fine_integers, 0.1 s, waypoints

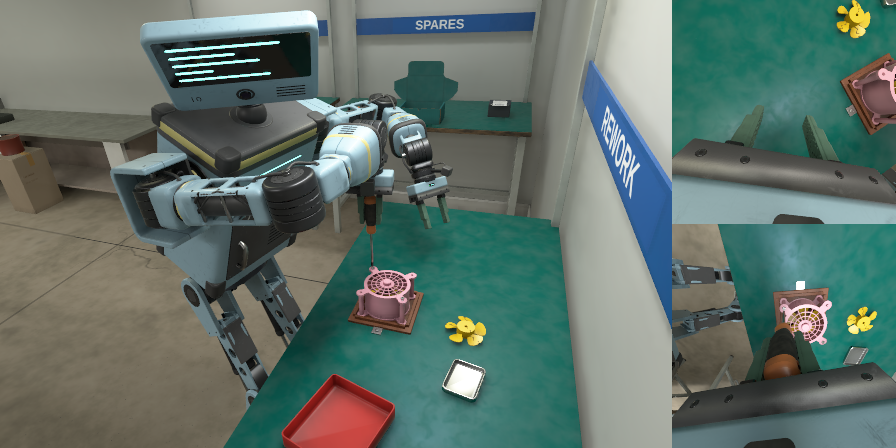R 345 100 233, 3 -5 -100, 92 40 0, 30. L 418 340 126, 43 -22 -87, -46 -89 0, 55. Base. Camera 853 -707 751, -53 69 -49, 81 58 -6
34508,9963,23256,16989,25831,-457,2972,41846,33971,12640,28475,-6879,7367,5543,0,0,0

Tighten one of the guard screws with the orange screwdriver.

34616,9994,23148,9833,29280,-414,0,41842,33955,12680,28542,-6758,7439,5543,-3,-8,0
